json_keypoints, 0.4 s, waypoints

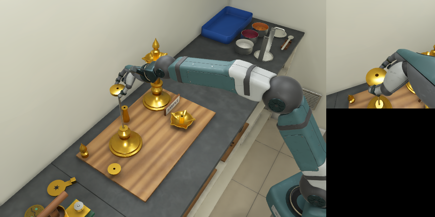R 468 -608 341, 65 -11 -75, -18 -98 0, 35, tips 14 12 124, 15 79 125, 6 44 63. Base. Camera 685 193 1045, -32 -63 -71, -89 45 0
{"arm": {"points": [390.0, -593.9, 431.5, 472.5, -580.7, 341.1, 462.9, -634.6, 341.0], "thumb": [14.4, 11.8, 124.5], "index": [14.9, 78.8, 125.2], "middle": [6.3, 44.4, 63.1]}, "base": [0.0, 0.0, 0.000]}

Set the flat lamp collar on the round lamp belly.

{"arm": {"points": [389.7, -594.1, 421.8, 470.8, -588.3, 331.4, 463.9, -627.4, 331.4], "thumb": [18.3, 40.8, 118.5], "index": [18.1, 51.0, 118.4], "middle": [6.3, 45.4, 62.1]}}
